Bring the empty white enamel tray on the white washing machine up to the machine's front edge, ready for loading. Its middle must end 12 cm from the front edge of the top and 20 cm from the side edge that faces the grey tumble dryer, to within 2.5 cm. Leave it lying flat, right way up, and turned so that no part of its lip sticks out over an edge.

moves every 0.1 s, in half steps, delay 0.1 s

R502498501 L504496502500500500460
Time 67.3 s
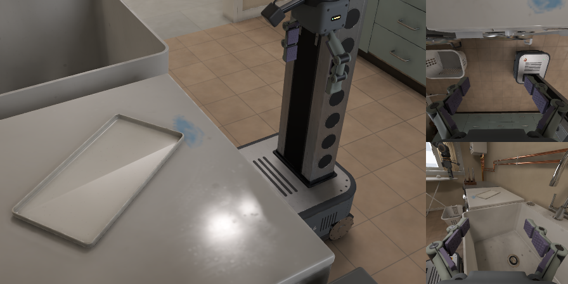C539 R415604585510513401401498490106e475550632 L544609429500600500452500588106e604500449

L501498494496498503460e495494497
L498498478493494505460e489486494
L495500459485490510500e502504501
L490504438481486515460e523536517
L486506420476480519460e539572532
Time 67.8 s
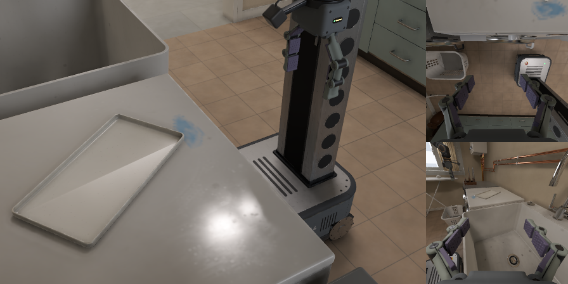C539 R415604585510513401401499490106e475550632 L543609423496600494448503585078e604501449

L485512408471474521462e540594544
L485514404469472524500e532602546
L486518407467470523500e520604547
L482522414467468523500
L478528423467466523500
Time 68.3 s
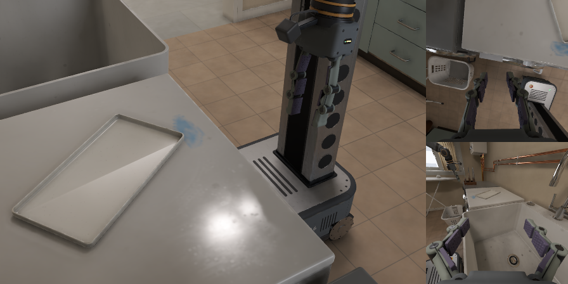C539 R415604585510513401401499490106e475550632 L540613405484595473432509573040e610520457

L466536437469464524500
L453544452472462523500
L429552476474464523500
L404556501478468520500
L384556527482474517500
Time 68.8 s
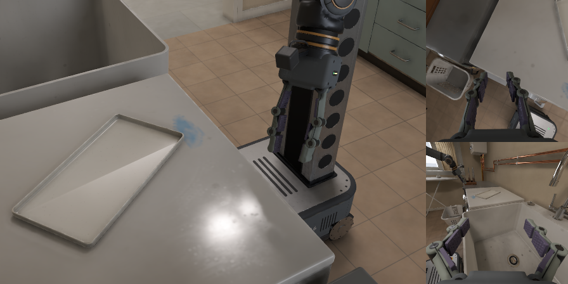C539 R415604585510513401401498490106e475550632 L529622395479585452415509552040e601545470

L373550543487480516500
L369542555491488513500
L368536561492492511500
L370532565494496511500
L371528568494500511500
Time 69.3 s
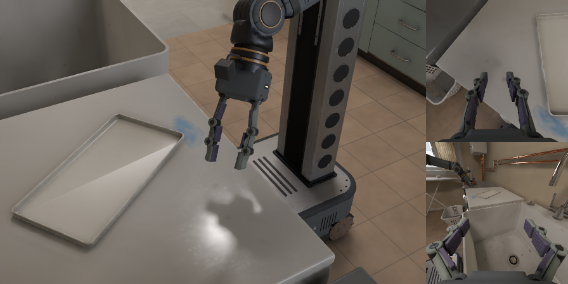C539 R415604586510513401401499490106e475550632 L503631405477580444410504543040e578561484

L379524565495502509500
L391520560496504507500
L415514550499504506500
L437510537
L463504523500502504500
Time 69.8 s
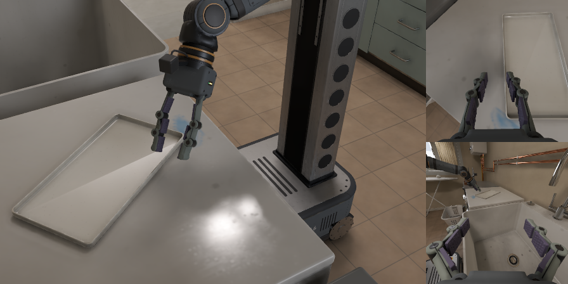C539 R414605586510513401401499490106e475550632 L482636416473577443410501544040e561564493

L482502513
hold
hold
L503498499
hold
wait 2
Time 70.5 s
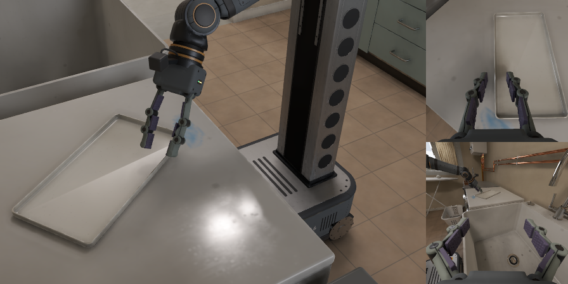C539 R415604586510513401401499490106e475550632 L480636418471577443410500544040e559564494

L504496500
L505496498
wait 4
L504500500
L504506500
L507510499
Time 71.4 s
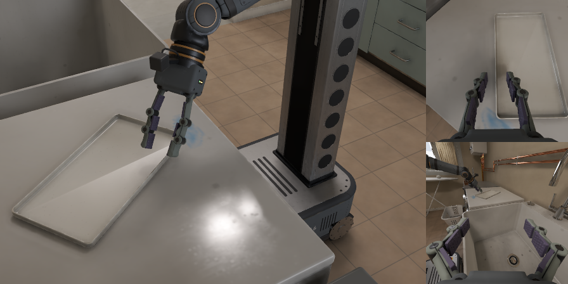C539 R415604586510513401401499490106e475550632 L480636417471577443410500544040e560564493

L507512499
L505512498
L505514498
L505514498
L505514498
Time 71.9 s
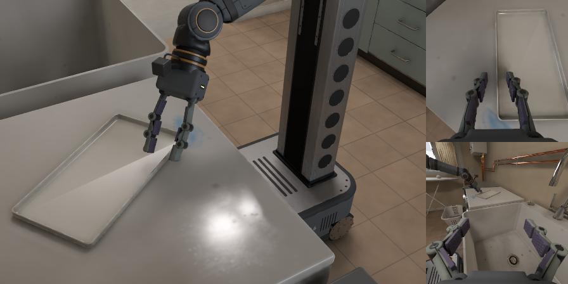C539 R415604586510513401401499490106e475550632 L481639417471577443410500544040e559564493

L504512500
L503512499
L504514502
L502514501
L502516501
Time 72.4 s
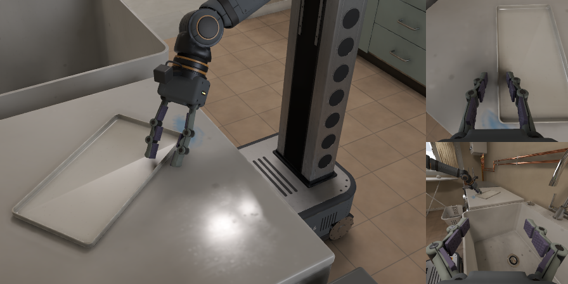C539 R415604586510513401401499490106e475550632 L481641417471577443410500544040e558563493

L503498499
hold
hold
hold
L504498500
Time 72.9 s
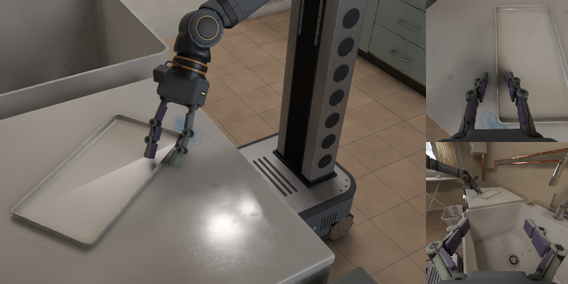C539 R414605585510513401401499490106e475550632 L481641417471577443410499544040e558563493

hold
L504498502500500500460
hold
hold
hold
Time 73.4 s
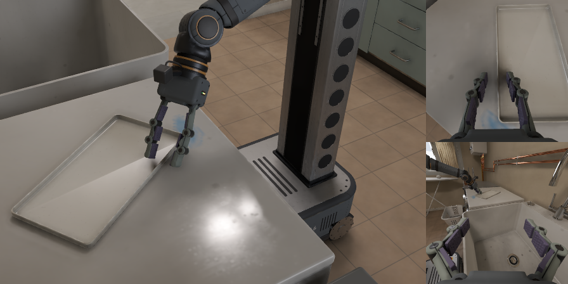C539 R415605586510513401401499490106e475550632 L481641417471577443410499544036e558563493

hold
hold
hold
hold
L503498499
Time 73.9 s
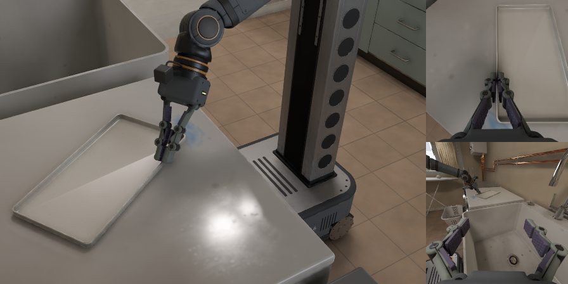C539 R415604586510513401401499490106e475550632 L481642417471577443410500545003e558563493

L511496501500494500500
L520496504500486500500
L532496508498476499500
L539496512500466500500
L547496514498460499500
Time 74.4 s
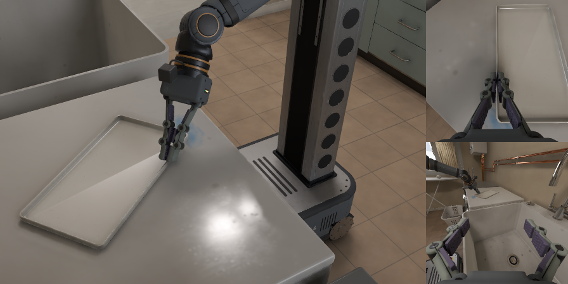C539 R415604586510513401401499490106e475550632 L485641418478577440406500535003e559564495

L550496513500454500500
L550498513500452500500
L548498512499452502500
L547498509500452500500
L545498508500452500500
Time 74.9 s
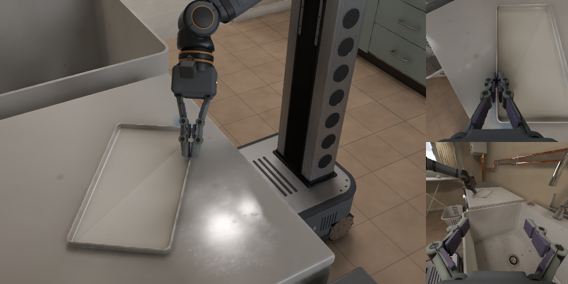C539 R415605586510513401401499490106e475550632 L495641420498577436400500503003e559565498

L544498507500450500500
L541498504498450499500
L538498500498450499500
L538496497500452500500
L531496496500456500500
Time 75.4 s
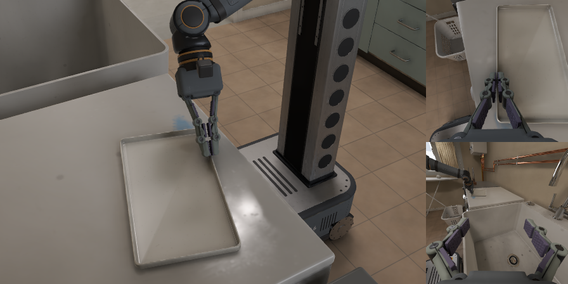C539 R415605586510513401401499490106e475550632 L502641421520577439405500469003e553563496

L530496495500462500500
L522498496500472500500
L515498497500480500500
L510498498500488500500
hold
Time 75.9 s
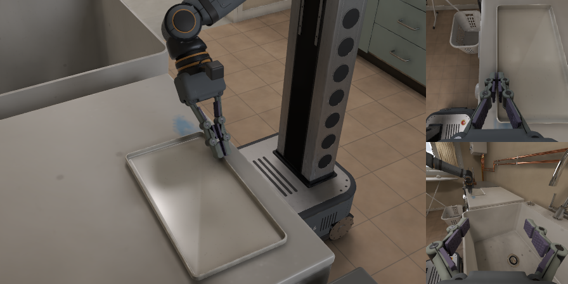C539 R415604586510513401401499490106e475550632 L506641420531577444413500451003e549561493

hold
hold
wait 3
L501498503
hold
hold
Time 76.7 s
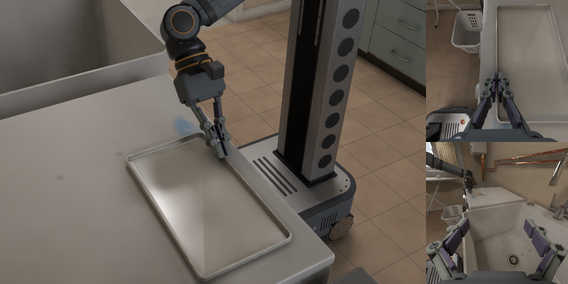C539 R415604586510513401401499490106e475550632 L506641420532577445413500451003e549561493

hold
L504498502500500500540
L504498500500500500540
L504498500500500500540
L503498499500500500539
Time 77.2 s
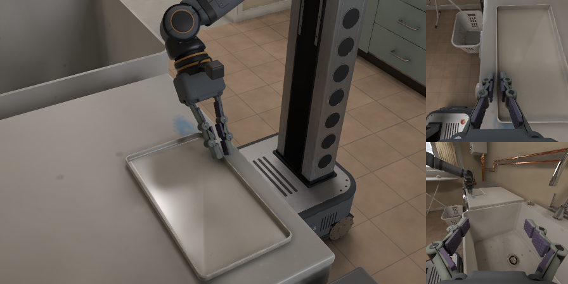C539 R415604586510513401401499490106e475550632 L506641420532577444413500451024e549561493

hold
hold
L502498501
L504488502
L503472504
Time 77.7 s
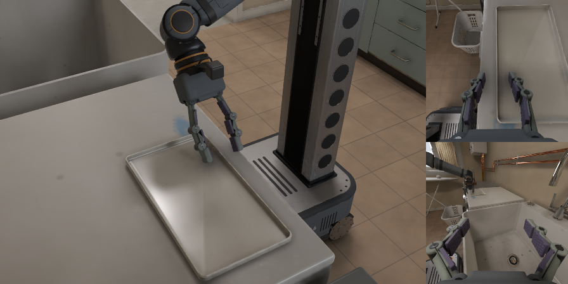C539 R415605586510513401401499490106e475550632 L506641420532577444413500451050e549561493

L502450508
L504428514
L505408525
L506394535
L506394544
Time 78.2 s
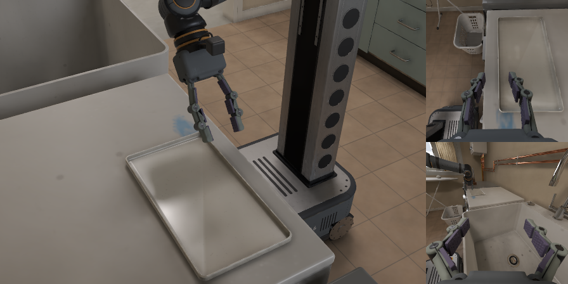C539 R415604586510512401401499490106e475550632 L507627424531577444413500451050e556564497

L507404547
L508422540
L507442533500498500500
L507464522
hold
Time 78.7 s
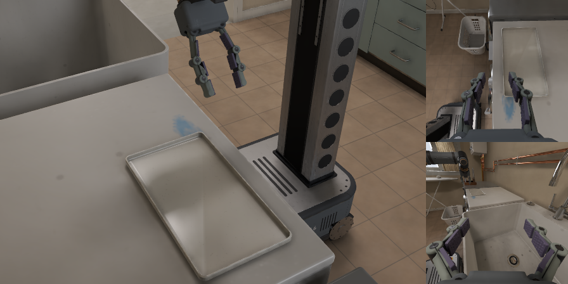C539 R415604586510512401401499490106e475550632 L507612432531577445413500451050e561566503

hold
hold
hold
hold
hold
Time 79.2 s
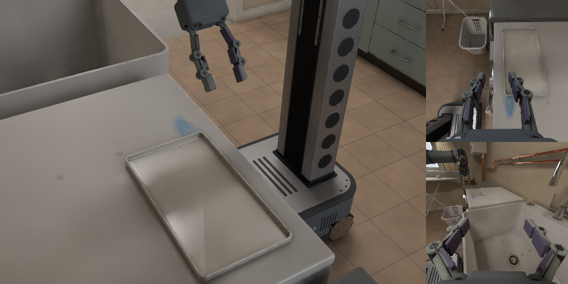C539 R415604586510513401401499490106e475550632 L508611432532577445413500450050e561566503

hold
hold
hold
hold
hold
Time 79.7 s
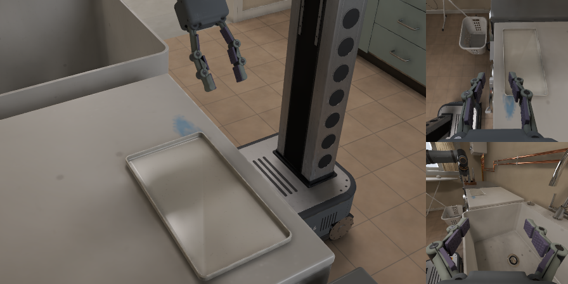C539 R415604586510513401401499490106e475550632 L508611432532577445413500450050e561566503

done
